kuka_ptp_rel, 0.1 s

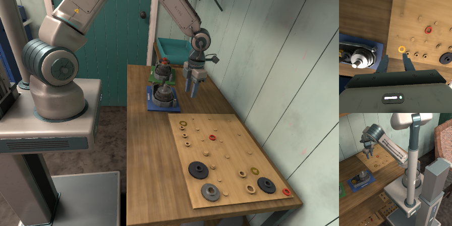R joints -43 37 -43 107 35 46 -32, 551 95 943, 5 0 -100, 25 -97 1, 40. Torso joints 535. Base. Camera 262 -574 1341, 24 77 -59, 97 -19 15

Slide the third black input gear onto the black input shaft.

PTP_REL {A1 3.08, A2 1.20, A3 0.50, A4 -1.17, A5 0.97, A6 -0.37, A7 -0.67}
